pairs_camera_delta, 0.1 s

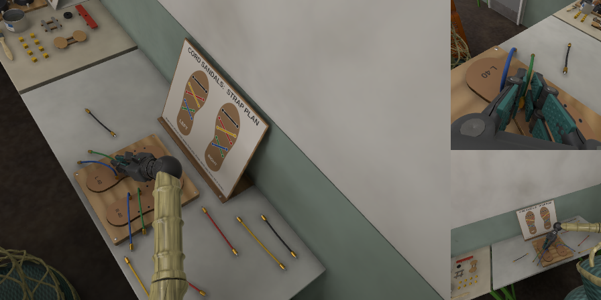R -345 46 1308, -76 -6 64, 49 -69 52, 10. Base. Camera 1206, 8 -56 -82

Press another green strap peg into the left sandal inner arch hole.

position x=+3 y=+2 z=+1 rotation rx=-0.1 ry=+0.0 rz=+0.0 grip=-10 | base forward=+0 left=+0 turn_left=+0.0
